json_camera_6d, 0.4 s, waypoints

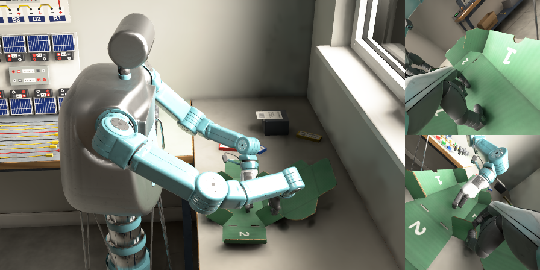R 235 259 1666, -5 88 48, -4 -48 88, 0, tips 18 38 106, 19 52 109, 6 45 62. L 159 261 1795, 2 87 49, -4 -48 87, 30, tips 17 -15 107, 16 -78 107, 7 -43 74. Base. Camera 1898, -2 -88 -48
{"right": {"position": [0.235, 0.259, 1.666], "rotation": [-0.998, -0.019, -0.060, -0.044, -0.479, 0.877], "gripper": 0.000, "thumb": [0.018, 0.038, 0.106], "index": [0.019, 0.052, 0.109], "middle": [0.006, 0.045, 0.062]}, "left": {"position": [0.159, 0.261, 1.795], "rotation": [-0.999, 0.039, -0.021, -0.037, -0.485, 0.874], "gripper": 0.030, "thumb": [0.017, -0.015, 0.107], "index": [0.016, -0.078, 0.107], "middle": [0.007, -0.043, 0.074]}, "base": [0.000, 0.000, 0.000]}

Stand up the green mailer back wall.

{"right": {"position": [0.198, 0.267, 1.671], "rotation": [-0.995, 0.088, 0.051, 0.002, -0.483, 0.876], "gripper": 0.001, "thumb": [0.021, 0.058, 0.092], "index": [0.024, 0.033, 0.092], "middle": [0.006, 0.045, 0.062]}, "left": {"position": [0.159, 0.268, 1.802], "rotation": [-0.999, 0.033, -0.022, -0.035, -0.482, 0.876], "gripper": 0.032, "thumb": [0.013, -0.014, 0.108], "index": [0.015, -0.078, 0.107], "middle": [0.007, -0.044, 0.073]}, "base": [0.000, 0.000, 0.000]}
